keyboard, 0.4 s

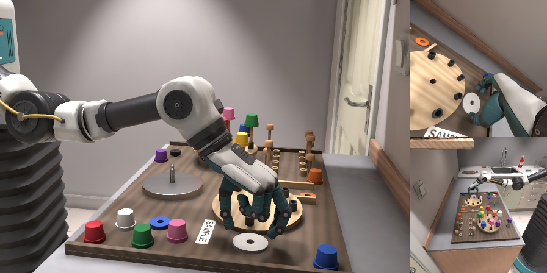R 75 306 591, 0 100 -1, 95 -1 -31, 54, tips 14 12 124, 24 81 125, 7 81 126, -10 40 66, -21 39 59. Base. Camera 350, 0 26 96, 100 0 0

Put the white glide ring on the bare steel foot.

> f3 w1 x1
